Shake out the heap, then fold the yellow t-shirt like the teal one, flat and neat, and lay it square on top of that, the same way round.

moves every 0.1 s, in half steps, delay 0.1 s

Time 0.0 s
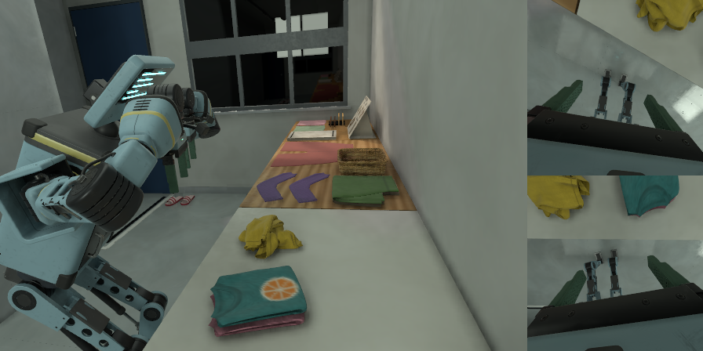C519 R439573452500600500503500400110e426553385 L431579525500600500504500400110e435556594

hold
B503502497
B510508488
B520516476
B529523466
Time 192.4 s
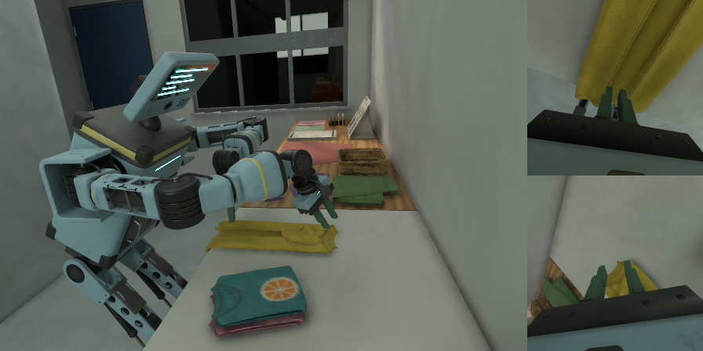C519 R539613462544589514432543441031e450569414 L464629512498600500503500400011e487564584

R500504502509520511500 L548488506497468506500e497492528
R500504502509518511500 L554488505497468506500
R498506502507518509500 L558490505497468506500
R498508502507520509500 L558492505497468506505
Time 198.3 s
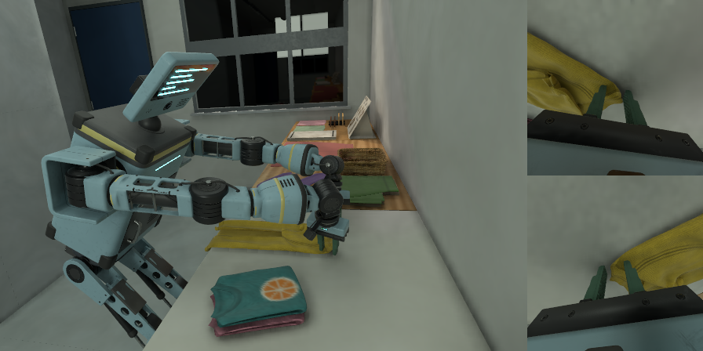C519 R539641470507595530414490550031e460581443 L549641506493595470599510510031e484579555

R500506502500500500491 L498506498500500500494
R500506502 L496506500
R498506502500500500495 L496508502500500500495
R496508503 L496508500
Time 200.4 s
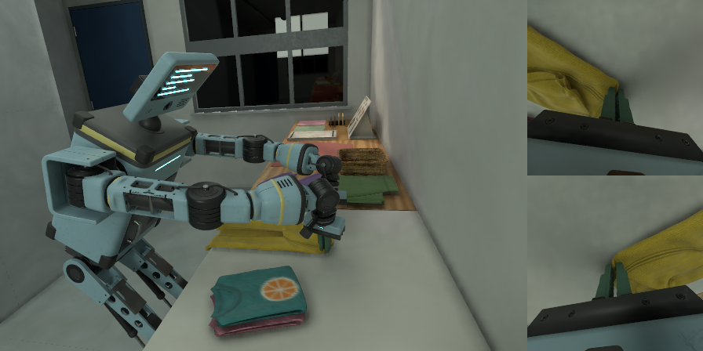C519 R537641472506595530414490550007e458582438 L546641505493595470599511510003e486579563

R498490500 L498490502500502498500
R496486500498498498495 L496486502500504498500
R494482501498496498500 L494482501
R492480501 L492480501500504498500
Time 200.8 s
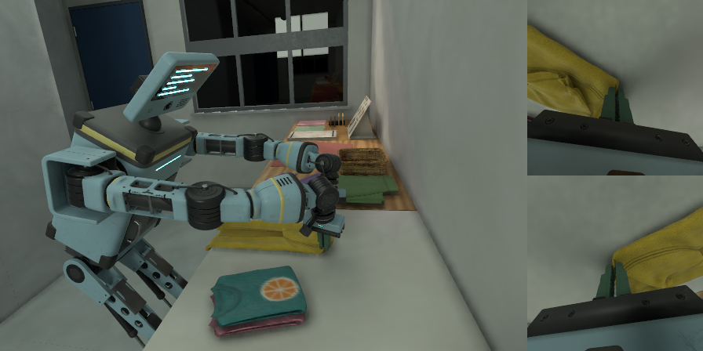C519 R536639472507595530413491549003e458581436 L545639505493595470599510509003e486578565

R492480501500496500500 L492480503
R490480503500494498500 L490480503498504498500
R490478503498494496500 L490478503498506498500
R488476503498494496500 L486478502498508496500
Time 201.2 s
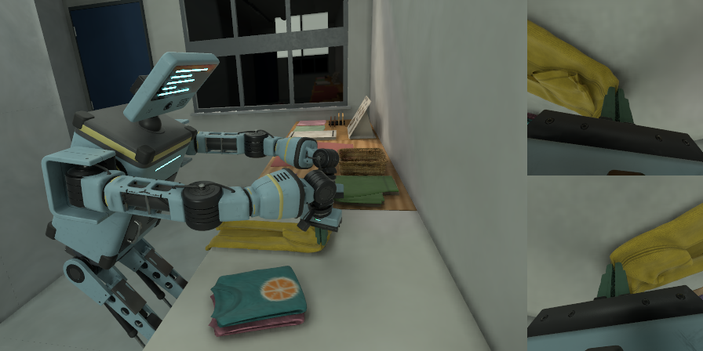C519 R534634472507595530411492546003e457580432 L544634506494595470599508506003e487575570

R486478502498494496500 L483478504498506496500
R483478504500494496500 L483476504498506496500
R481476504500492496500 L481474504500508496500
R477474503498492496500 L479476506500508496500
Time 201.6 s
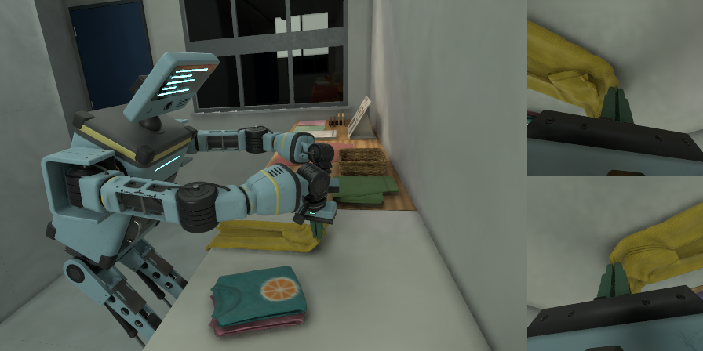C519 R531629473509595529409496542003e456578426 L540629506496595469600505501003e487572577

R479476504498494496500 L479478506498506496500
R488486503 L488484503
hold
hold
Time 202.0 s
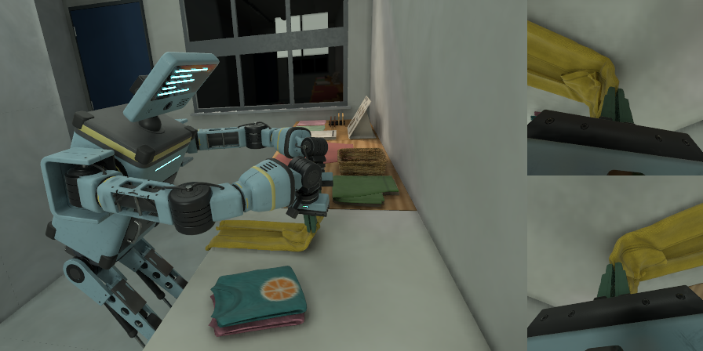C519 R527624474510595529408499538003e454576421 L536624507497595469600502497003e487570582

R500500500 L500502500
hold
R498498502500498498500 L498498502
R492488503500496496500 L490488503500504498500
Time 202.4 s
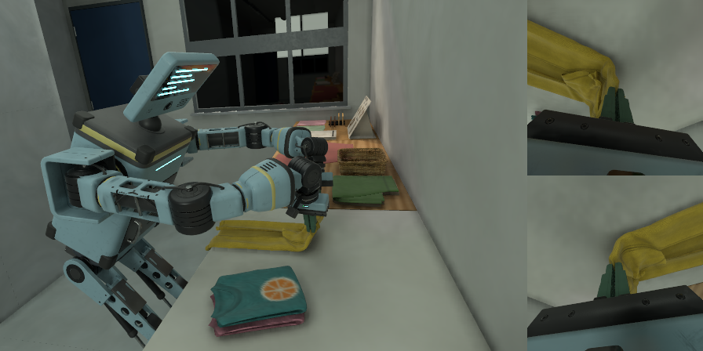C519 R527624474510595529407498538003e454576421 L536624507497595469600502497003e487570582

R481478504498496496500 L479476504499506494500
R477472505498494496500 L475470505499506494500
R477474507500494496500 L475470507498506496500
R477474505501494494500 L475472507498506496500
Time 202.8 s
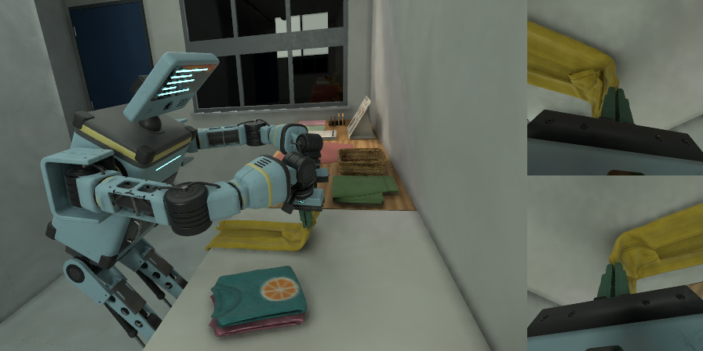C519 R524620475512595529406502535003e452575418 L532620508499595469600499493003e487567587

R477474505499494494500 L475474505499506494500
R477476505498494496500 L475474505499506494500
R477478505498494496500 L475474505498506496500
R477478505501494494500 L475476507498506496500
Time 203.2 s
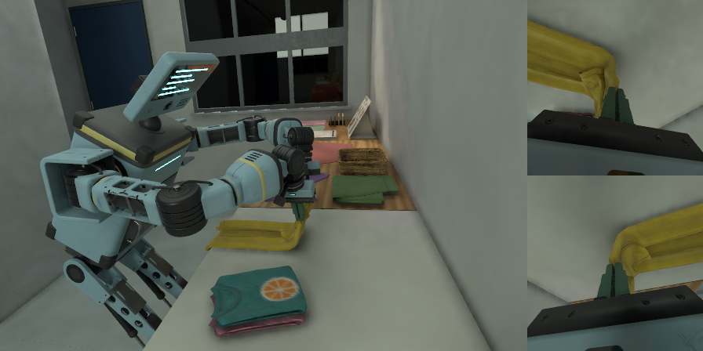C519 R519615476515595529405506531003e450573413 L527614509502595467599494489003e486564593

R477478505501494494500 L475478507499506494500
R477478505498496496500 L475478507499506494500
R477478507499496494500 L475478505498504496500
R477480505499496494500 L475478505498504496500
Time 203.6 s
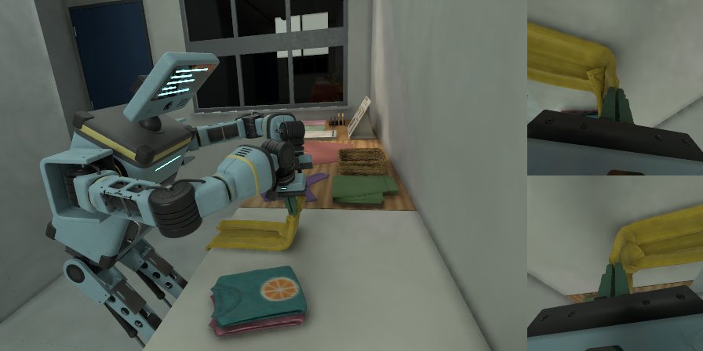C519 R513610477518594529404510527003e448571410 L521609511504594466598490485003e485562598

R477480503499496494500 L475478505499504494500
R477480505499496494500 L475478507499504494500
R477480505501496494500 L475480507499504494500e494484519
R477482505501496494500 L475482507499504494500e492484519
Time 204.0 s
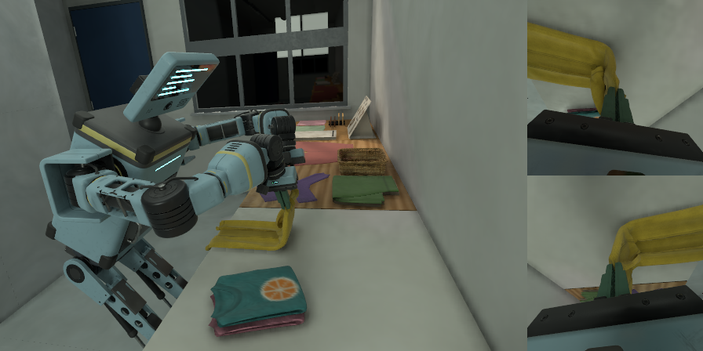C519 R508605478522593529404515524003e446569407 L516604512507593465597486483003e484560602

R477484505499496494500 L475482505499504494500e492486519
R475486507499496494500 L475486505497504494500
R475488507499496494500 L475488507497504494500
R473492507499496494500 L473490507499504494500
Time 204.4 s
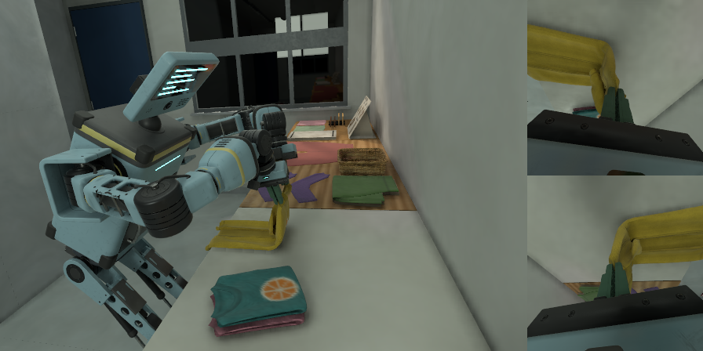C519 R503602480526592529404520521003e444568404 L510600513511592463596480480003e482557606

R473492507499498494500 L471490507499502494500
R471492507499498494500 L471492507499502494500
R471492509499498492500 L471494509499502494500
R471494509499498492500 L471496509499502494500
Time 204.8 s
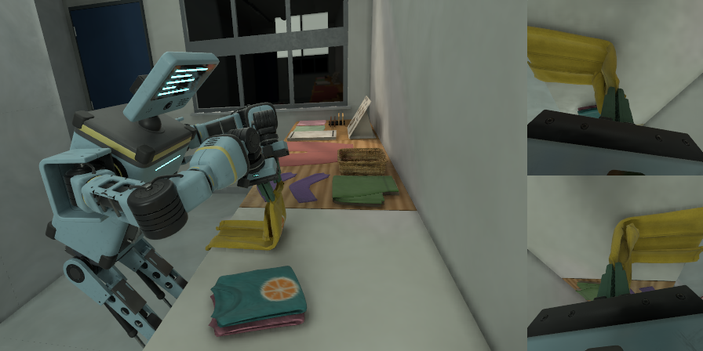C519 R497600481530591529405525519003e442567401 L504598514515591462594475478003e480556610

R471498507499498494500 L471498507499502492500
R473500507499498494500 L471500507499502492500
R473504507497498492500 L471504507499502494500
R473508507497498492500 L473508507497500494500
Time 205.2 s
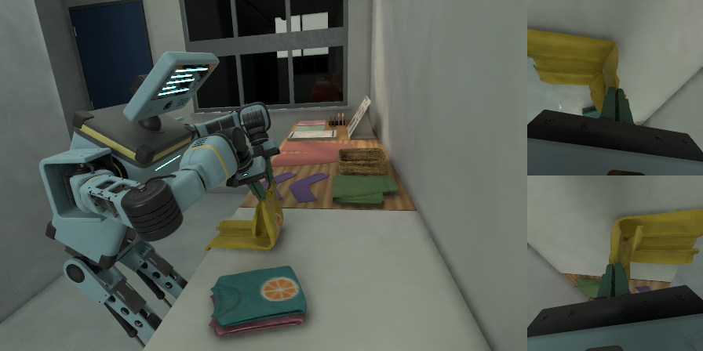C519 R491599483534589529406530518003e440567399 L498598516520590461593470477003e478555614

R475512505499498494500 L475512507497500492500
R477516505499498494500e491502489 L475516507499502492500
R479518506499500494500 L477518507499502494500e493498511
R485510504498500496500 L485512504e495496505
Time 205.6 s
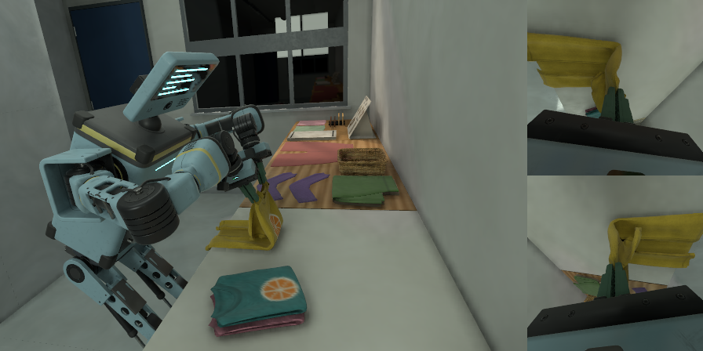C519 R485601484539588528408536516003e438567397 L492600517524588459591464477003e477556617

R496502502 Le500502502
hold
hold
hold
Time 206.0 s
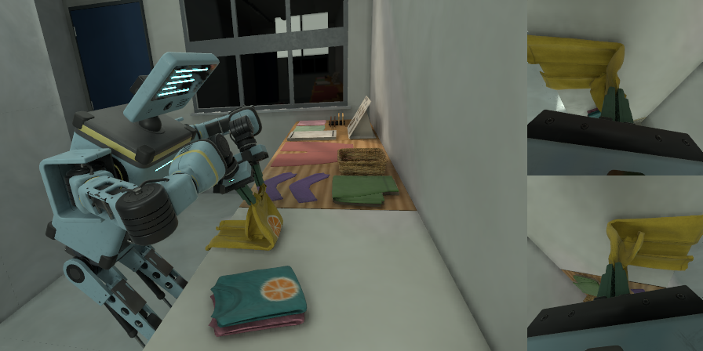C519 R483603485541587527409538516003e438568397 L490602518525587458590463477003e476556618

hold
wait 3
L500500500500500498500
hold
hold
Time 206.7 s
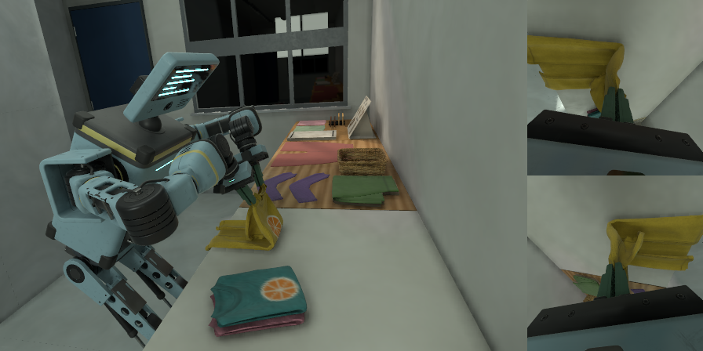C519 R483603485541587527409538516003e438568397 L490602518526587458590462477003e476556618

hold
R502500498 L502500500 B499500500
R504500498 L506500499 B498500500
R506500499 L506500499 B497500500
R508500499 L506500499 B496500500
R510500497 L510500497 B494500500
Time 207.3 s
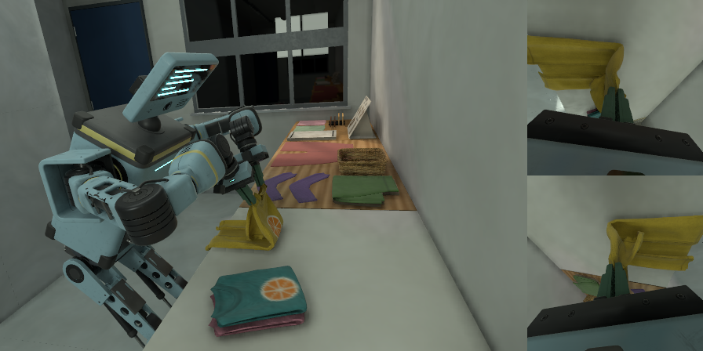C519 R483603484541587527409538516003e437568397 L490602518526587458590462477003e476556617

R512500497 L512498497 B493500500
R512500497 L512498497 B493500500
R514500498 L515500496 B492500500
R519500496 L519500496 B491500500
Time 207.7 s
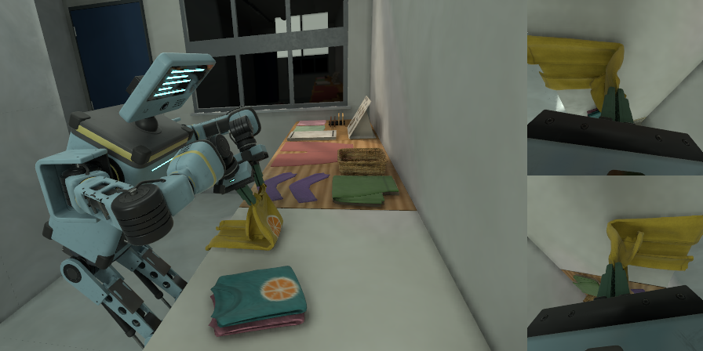C519 R483603485541587527409538516003e435568398 L490601518526587458590462477003e474557617

R519500496 L519498496 B491500500
R519500496 L519500496 B490500500
R521500494 L523500495 B489500500
R523498495 L523500495 B488500500
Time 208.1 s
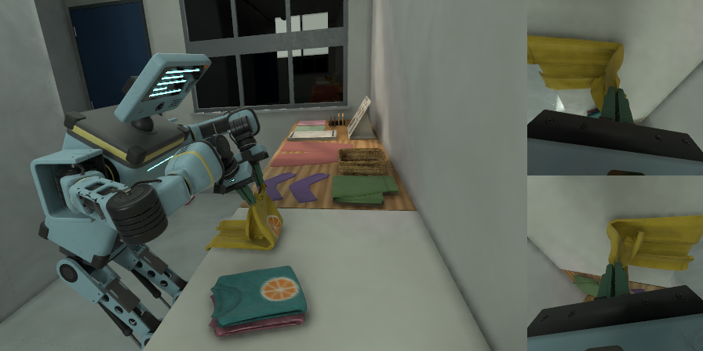C519 R484603485541587527409538516003e431568400 L490602518526587459590462477003e470557617

R525498495 L525500495 B487500500
R527500495 L525500495 B486500500
R527500493 L527498493 B486500500
R527500493 L529498493 B485500500
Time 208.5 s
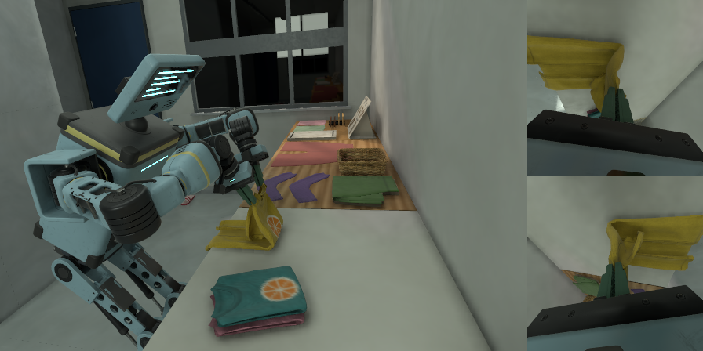C519 R484603485540587527409537516003e427569402 L490602518526587459590463477003e466558617

R529500493 L529500493e503494490 B485500500
R531500494 L529500493 B485500500
R531498494 L531498494 B484500500
R531500492 L533500494 B483500500
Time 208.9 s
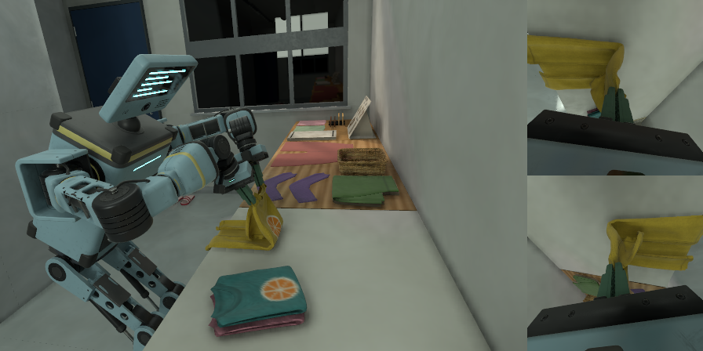C519 R483603485541587527409538516003e422569405 L490601518526587459590462477003e460557616

R531498494 L531498494 B484500500
R531500494 L531500492 B483500500
R533500492 L533502492 B483500500
R533500492 L533500492 B483500500
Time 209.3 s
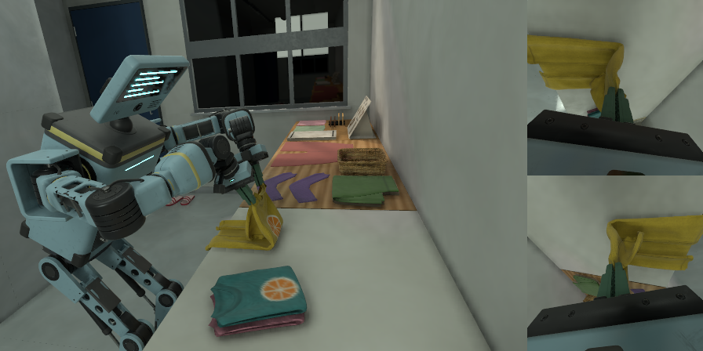C519 R483603485541587527409537516003e416569409 L490601518526587459590463477003e454558614

R533500494 L533498492 B483500500
R533500494 L533500494 B483500500
R531498492 L531500494 B483500500
R531500492e509492511 L531500492 B483500500
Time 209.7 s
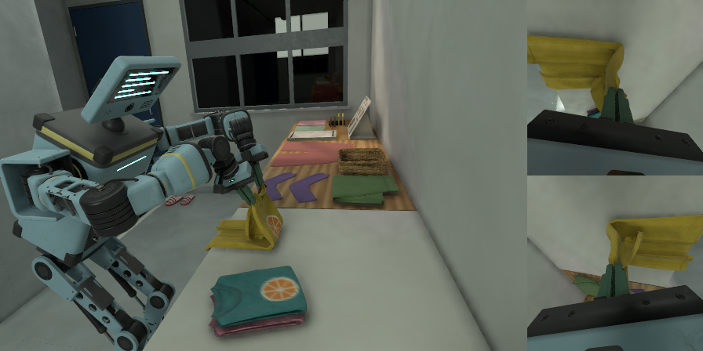C519 R483603485541587528409537516003e411570413 L490602518526587459590463477003e448559612

R533500494 L533500492 B483500500
R531498494 L533498494 B484500500
R531498494 L531498494e504494482 B484500500
R531500494 L529500493 B485500500
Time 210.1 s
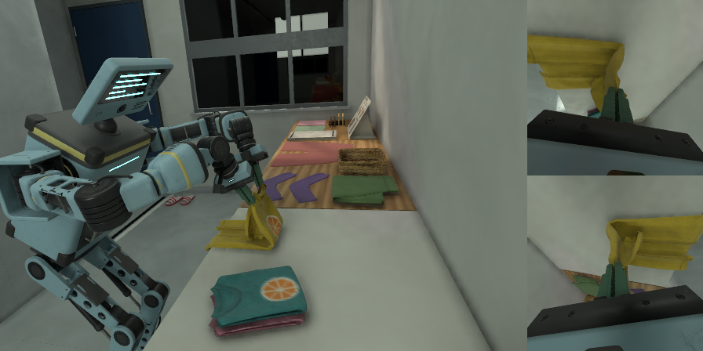C519 R483603485541587527409538516003e406569417 L490601518526587459590462477003e443560610

R529502493 L529500493 B485500500
R527502493 L529502495 B485500500
R527500493 L527500493 B486500500
R527498493 L527498493 B486500500
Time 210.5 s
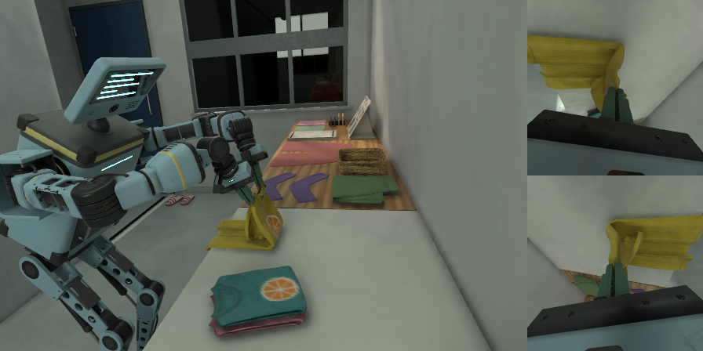C519 R483603485541587527409538516003e402568422 L490602518526587459590463477003e437560607

R525500495 L525500493 B487500500
R523500495 L523500495 B488500500
R523500495 L523500497 B489500500
R521500496 L523500497 B489500500
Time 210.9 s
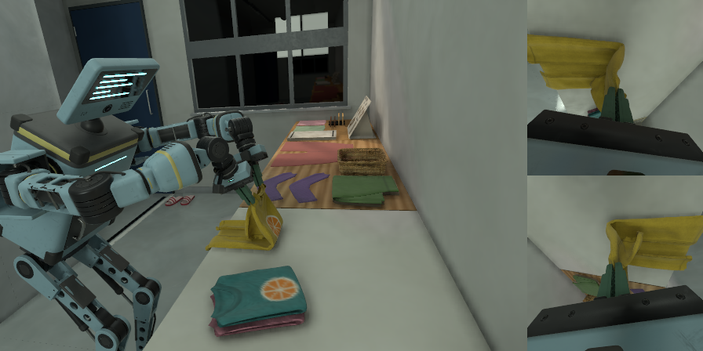C519 R483603484541587527409538516003e397568428 L490602518526587459590462477003e431561603

R519498496 L521500496 B490500500
R517498496 L517498496 B491500500
R517500496 L515500496 B492500500
R515502496 L514502498 B493500500
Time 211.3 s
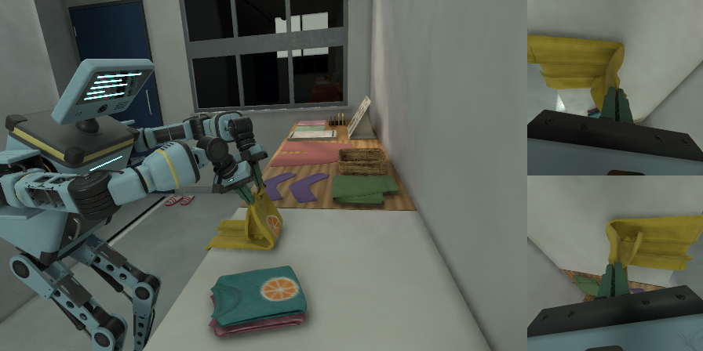C519 R483603485541587527409538516003e395568431 L490601518526587459590462477003e429561601

R512500497 L512500497 B494500500
R510500499 L510500497 B494500500
R508500499 L508500497 B495500500
R506500499 L506500499 B497500500
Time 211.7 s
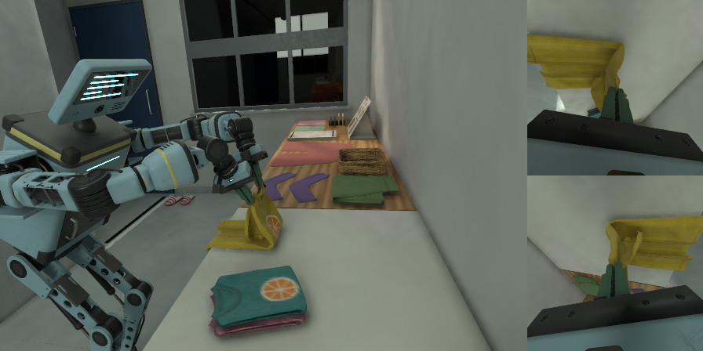C519 R483603485541587527409538516003e393568434 L490601518526587459590462477003e426561599

B498500500
R504500498 L504502500
R502500500
hold
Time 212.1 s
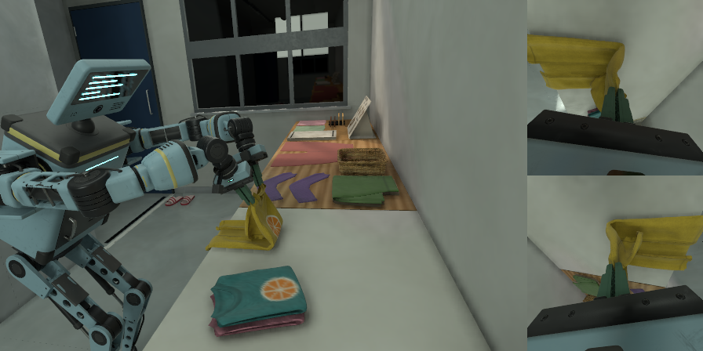C519 R483603485541587527409538516003e393568435 L490602518526587459590462477003e425561599

hold
R500500500
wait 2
R496496502 L496496502
R489490505500498496500 L491488505498502498500
R487488505 L487486506498504496500
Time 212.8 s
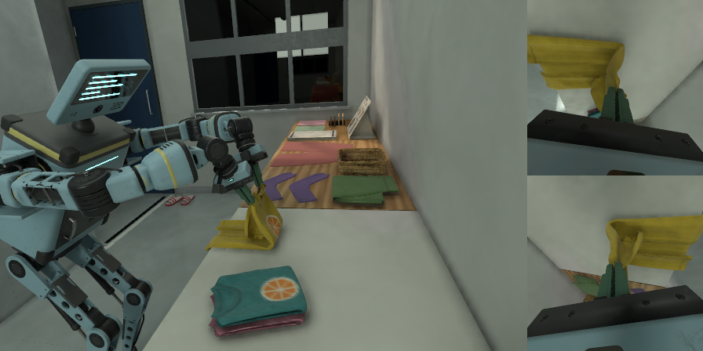C519 R483603485541587527409538516003e393568435 L489601518526587459590462477003e425561599

R485490504498496496500 L485488506498504496500
R485494506498496496500 L485492506498504496500
R485496506498498496500 L485496506498502496500
R485500506499498494500 L485500504497504494500
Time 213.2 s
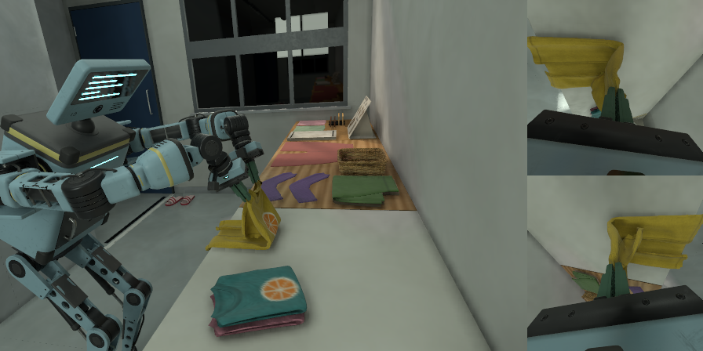C519 R479600486543586528410541514003e391567431 L486599520528586457588459475003e425560604

R483504506499496492500 L483502506497504494500
R483508504499496494500 L483508508497504494500
R481512506501496494500 L483514506499504492500
R481516508499496492500 L481518506499502494500
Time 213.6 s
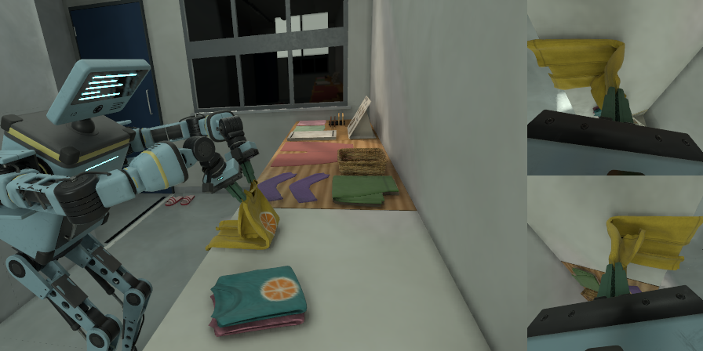C519 R476601487547584528412546511003e389568427 L483599521531583454585454474003e424561610

R481518506499496492500 L479520506497502494500
R479518506499496492500 L479522508497504494500
R479520506499496492500 L481522506497504492500
R481520504499496492500 L481520506497504492500
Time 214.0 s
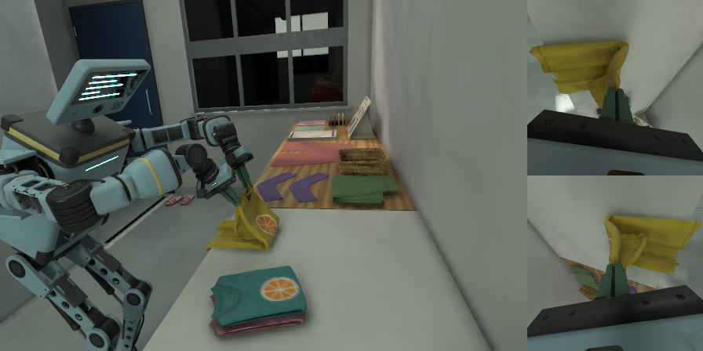C519 R471605489551581529414551509003e386571423 L478604522534581452582449473003e422564615

R481520504499496492500 L479520506497504492500
R481520506499496492500 L481520506497504492500
R481520506501496490500 L481522504497506492500
R481522504501494490500 L479524504497506492500
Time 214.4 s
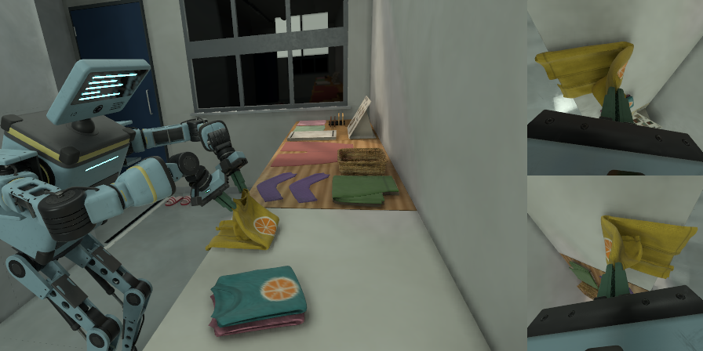C519 R467609490555578530418556506003e383575419 L474608523538577449577443472003e421567621

R481524504499494492500 L479524504497504492500
R481522504499496492500 L481522504497504492500
R481522504499496490500 L481524504497506492500
R483522504499496490500 L481522504497504492500
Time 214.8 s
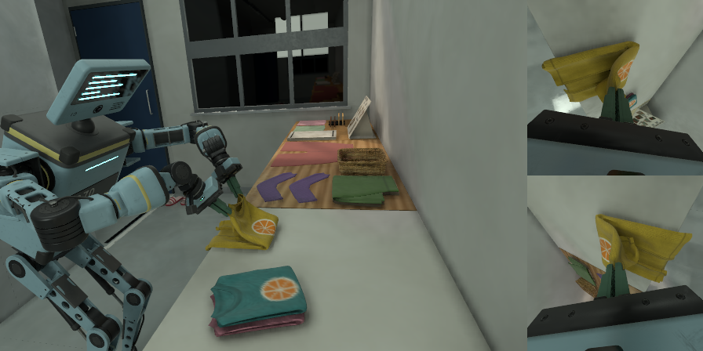C519 R463614491559574532421562503003e380579415 L469613524541574446572438470003e419570625

R483522504499496492500 L481522504497504492500
R483522504499494492500 L483522504495504493500e492510515
R484520502501496492500 L483522506495504493500
R484520502501496492500 L483520504497504492500
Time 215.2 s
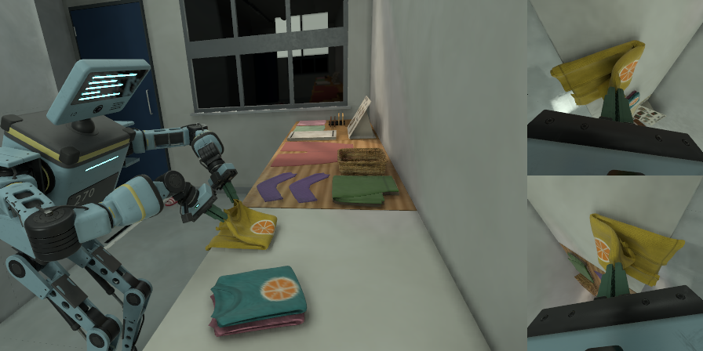C519 R459619492563569534426568499003e376584412 L465619525544569442567432470003e416574630

R483520504501496492500 L483522504497504492500
R483522504501496492500 L484522502497504494500
R484520502499496490500 L484522502497504494500
R486520502499496490500 L485520504497504492500
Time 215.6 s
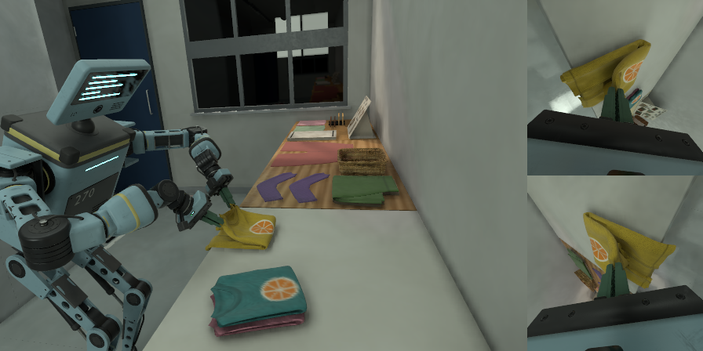C519 R455623492566566536430571498003e374587410 L462623526546565440563428469003e415577632

R486518502501496492500 L485518504495504491500
R486516502501496492500e487512492 L486518502495504493500
R486516502499496492500e487512492 L488516503497502494500
R488514503501498492500e487516494 L488514503497502494500
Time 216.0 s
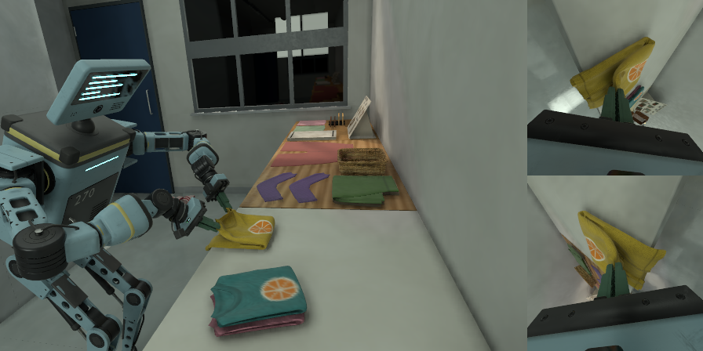C519 R452627493569561538435576496003e370591408 L458627527547561436557424470003e413582635

R488514503501498494500 L488514503497502494500
R488514503501498494500 L488514501497504494500
R488514503501498494500 L488514501497504496500
R490512503501498494500 L490512503497502496500
